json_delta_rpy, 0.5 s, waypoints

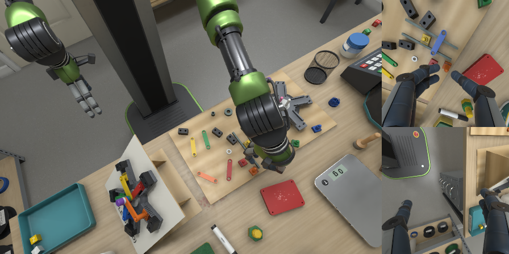R 192 -221 164, 29 0 -96, 96 0 29, 126, tips 0 -75 146, 12 74 147, -12 74 147. L 620 128 92, -6 -2 -100, 92 39 -6, 21, tips 0 19 146, 12 -19 146, -12 -18 146. Base. Camera 685 -86 697, -40 15 -90, 50 86 -8

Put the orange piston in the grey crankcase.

{"right": {"position": {"x": -0.4, "y": 0.2, "z": 0.1}, "rotation": {"roll": 0.0, "pitch": -0.1, "yaw": 0.0}, "index": {"index_x": 0.0, "index_y": -0.1, "index_z": 0.0}, "middle": {"middle_x": 0.0, "middle_y": -0.1, "middle_z": 0.0}}, "left": {"position": {"x": 8.4, "y": -16.9, "z": -50.2}, "rotation": {"roll": -0.2, "pitch": -0.8, "yaw": -3.3}, "grip": 0.17, "thumb": {"thumb_x": 0.0, "thumb_y": 0.1, "thumb_z": 0.0}, "index": {"index_x": 0.0, "index_y": -0.1, "index_z": 0.0}, "middle": {"middle_x": 0.0, "middle_y": -0.1, "middle_z": -0.1}}, "base": {"forward": -0.1, "left": 0.2, "turn_left": 0.0}}
